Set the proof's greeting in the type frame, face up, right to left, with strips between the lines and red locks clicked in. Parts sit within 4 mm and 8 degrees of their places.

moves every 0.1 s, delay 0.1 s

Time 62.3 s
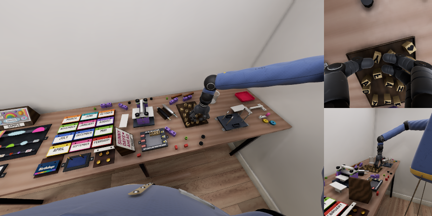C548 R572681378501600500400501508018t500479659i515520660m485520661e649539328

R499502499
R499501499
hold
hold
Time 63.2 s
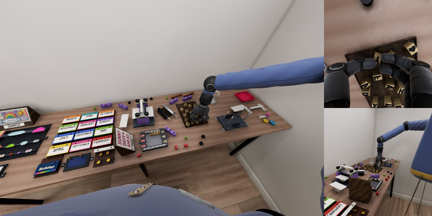C548 R572682378501600500400501508009t500484658i515516660m485514660e649540329

Rt500502501m500495500
Rt500503501m500501500
Rt500503501m500501500
Rt500503501
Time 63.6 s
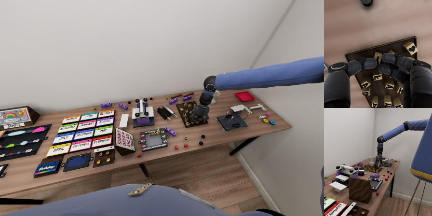C548 R572682378501600500400501508005t500487658i515518660m485512661e649540329

Rt500503501
Rt500503501
Rt500498501i500499500m500498499
Rt500499500i500496499m500496498
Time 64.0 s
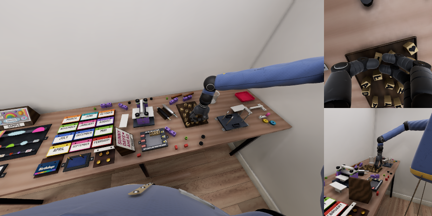C548 R572682378501600500400501508001t500492657i515518660m485513661e649540329

Rt500500499m500496498
R499496499
R499489499
R498479499m500498500
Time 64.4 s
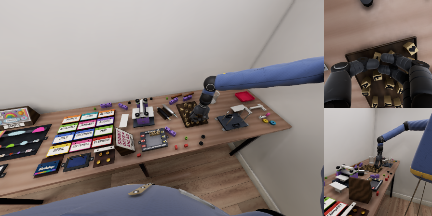C548 R571681378501600500400501508000t500491656i515515659m485510659e650539328

R497469498i500499499e503482495
R493472497t500500502i500496500m500497501e501484497
R493485498i500496501m500498501e499493500
Ri500496501
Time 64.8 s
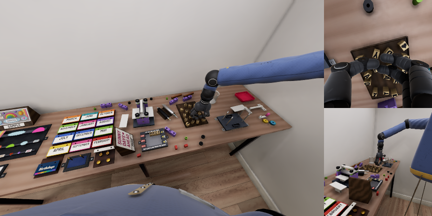C548 R570671377500600501400500508000t500492657i515512659m485508660e650533327

Ri500496501
R500498499500501500500t500492500i500504500m500508500
R502495499500503500500t500488500i500510500m500512500
R503497499500505500500
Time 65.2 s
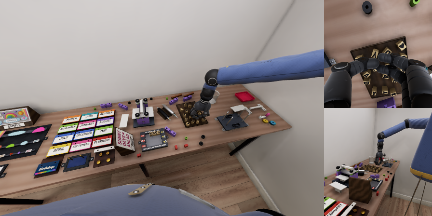C548 R570671377500600500401500510006t500485658i515514660m485513660e650533326

R505505499500506500500
R506512500500507500500i500502500
R504514500
R500511500
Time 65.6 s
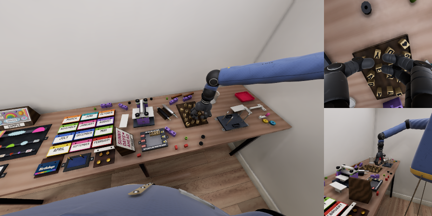C548 R573674378500600500402500518017t500480658i515519660m485519660e652536326

R498504499500500500500
hold
hold
hold
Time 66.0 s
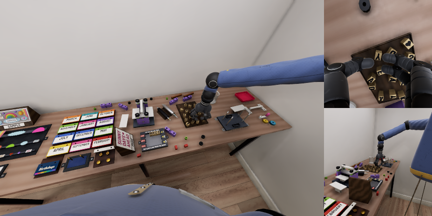C548 R573677377500600500402500519017t500479658i515519660m485519660e652537326

R499504499
R499508499
R499510499
R499510499e500506501
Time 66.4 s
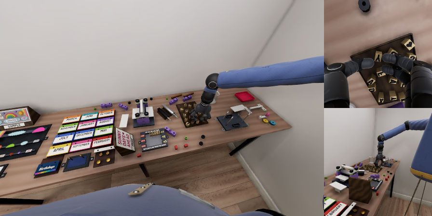C548 R573679377500600500402500518017t500479658i515519660m485519660e651540327

R499508499
R499505499
hold
hold
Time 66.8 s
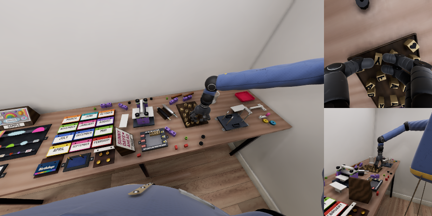C548 R573683377500600500402500519017t500479658i515519660m485519660e651541327

hold
Rt500505500i500496500m500496500
Rt500506500i500495500m500495500
Ri500495500m500495500
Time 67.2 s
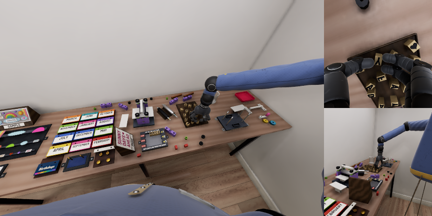C548 R573683377500600500402500519013t500482658i515517660m485517660e651541327

Rt500499500i500499500m500499500
Rt500501498i500498498m500498498
Rt500503497m500497498
R499498500
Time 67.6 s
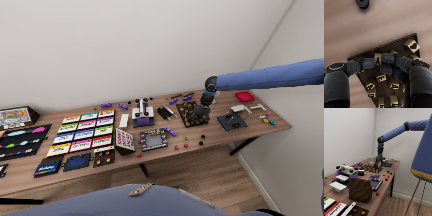C548 R573683377500600500402500519011t500482659i515516660m485516660e651541327

R499491500t500504498i500498499
R498483499
R497473498
R492467497e499481498
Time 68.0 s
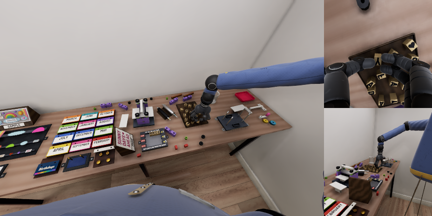C548 R573678377500600500402500518011t500482658i515516660m485516660e652537326

R474472492500497499500e487483509
R456480487500495498500e475490520
R445489483500494497500e466494527
R442493483500493497500e459496530
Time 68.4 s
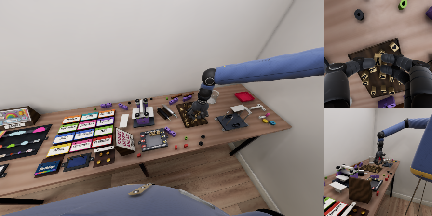C548 R559668373502600501401502514011t500482658i515516660m485516660e641531334

R441495482500493497500e454498531
R441496481500493498500e453500529
R441497480500493498500e449501528
R442498480500493498500e447502526
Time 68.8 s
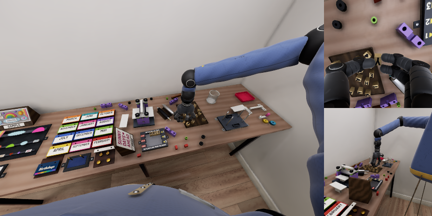C548 R534666365506600502400506503011t500482658i515516660m485516660e619530347

R440499481500493498500e442503525
R441500482500493497500
R441501481499493497500
R440502481499493498500e437506516
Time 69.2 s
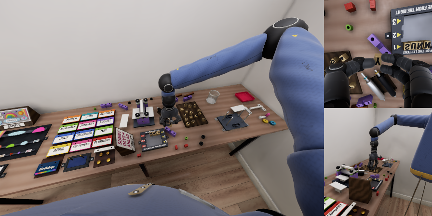C548 R505667355511599502401511490011t500482658i515516660m485516660e591531357

R442502482500493498500
R443503482500493498500e434503508
R448506482500494498500e432490503
R456508485500495498500e441491500
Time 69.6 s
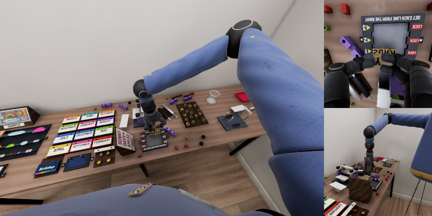C548 R484668348514599503403514481011t500482658i515516660m485516660e560530361

R472510491e465503500
R488512496500499500500
R497507499
hold
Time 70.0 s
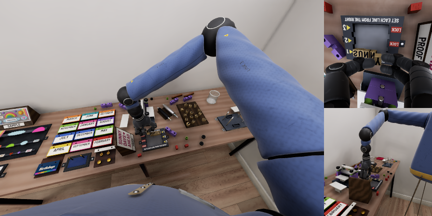C548 R474673345516599503404516478011t500482658i515516660m485516660e550532361

hold
hold
R499504499500499499500
R499509500500499498500
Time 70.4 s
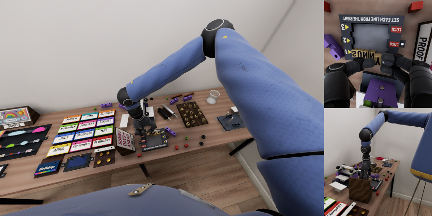C548 R474674345515599504404516477011t500482658i515516660m485516660e549532361

R499511500
R499511500
R500511499
R501510499
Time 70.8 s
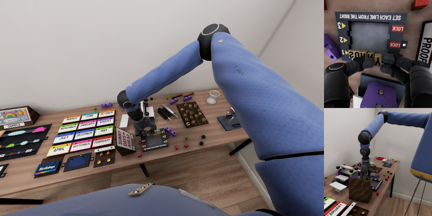C548 R474679346517599503404517477011t500482658i515516660m485516660e548536361

R502506499
R502502500
R502500500
hold
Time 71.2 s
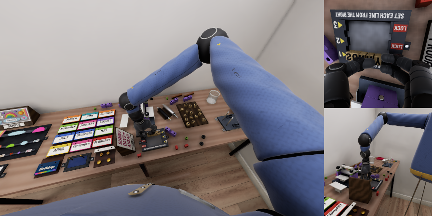C548 R475681346517599504404517477011t500482658i515516660m485516660e548538362

hold
hold
Rt500502499i500499500m500498499
Rt500500501i500499500m500499500
Rt500498500i500502500m500502500
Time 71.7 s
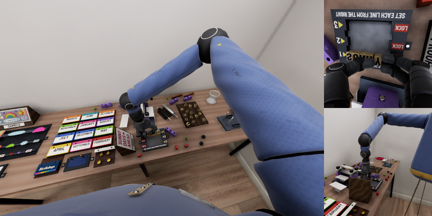C548 R475682346517599504404517477011t500482659i515516660m485516660e548538362

Rt500497500i500503500m500503500
Rt500493500i500507500m500507500
Rt500486500i500514500m500515500
Rt500483504i500521508m500521508
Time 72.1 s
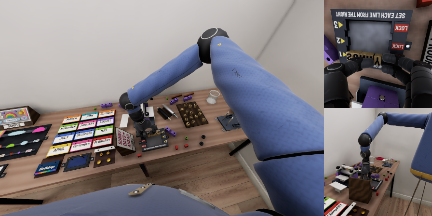C548 R475682346517599504404517477027t500474659i515523660m485523660e548538362

Rt500482513i500525518m500525518
Rt500476516i500522514m500521514
R499502499t500471513i500530510m500528510
Rt500463506i500540505m500541505
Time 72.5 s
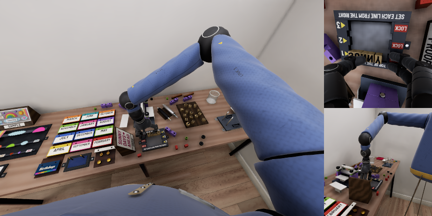C548 R474679346516599504404516477070t500449675i515542675m485542675e549536362

R499510499t500460500i500550501m500550501
Rt500458497i500551497m500551497
Rt500458493i500541494m500542494
Rt500455490i500500499m500500499
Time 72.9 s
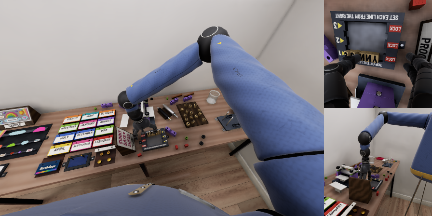C548 R473679346518598504404518477129t500441679i515592675m485592675e547537362

Rt500453488i500485503m500486503
R514503502t500452486i500484503m500484503
R514495502t500451485
R518486505t500450484
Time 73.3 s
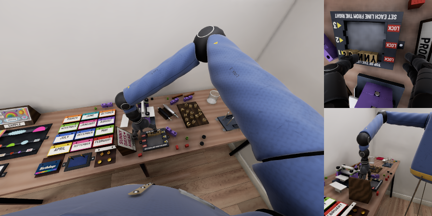C548 R473678345519598504405519477120t500435678i515577677m485577678e546535362

R525477508500499503500t500451484e533480499
R530478512499498505500t500496498e548480499
R537479517499498504500t500525510e553480497
R542486521499498503500t500529511
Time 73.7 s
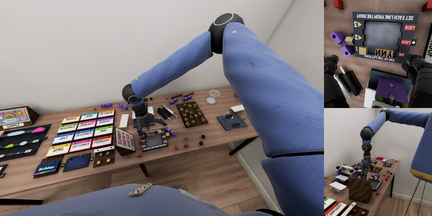C548 R485669351515599504405516475152t500402670i515577678m485577678e561526360

R543488525499498502500t500520506
R542490529499497502500
R537492533500497502500t500504501
R531493538500498502500e534494492
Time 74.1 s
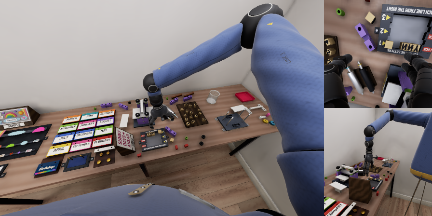C548 R503665364511599504405512470132t500422676i515577678m485577678e585522357

R525495542500498502500e526495493
R519497544500497501500e519498495
R514497546500497501500e511504498
R510498546500498501500e507503499
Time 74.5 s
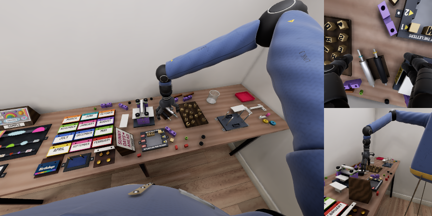C548 R512663384509600503406509466132t500422677i515577678m485577678e593520355

R510499547501498502500e503504500
R510499547501498502500e498506502
R509498547e496507503
R509499546501498501500e495508503
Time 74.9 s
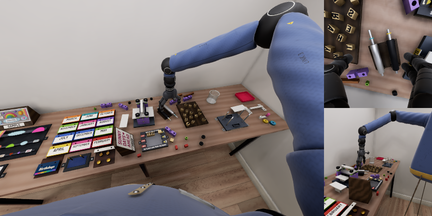C548 R517663406506600503407506464132t500422677i515577678m485577678e592522355

R510500544501497502500e495509503
R511500543501498502500e493510504
R512500540501498501500e491509504
R513501537501498501500
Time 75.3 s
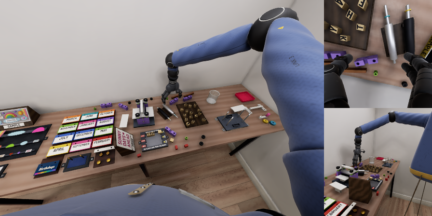C548 R522664426503600502408504460132t500422677i515577678m485577678e589525356

R514502536501498501500
R515502535501498501500
R515502533501498502500
R516503531e496523504
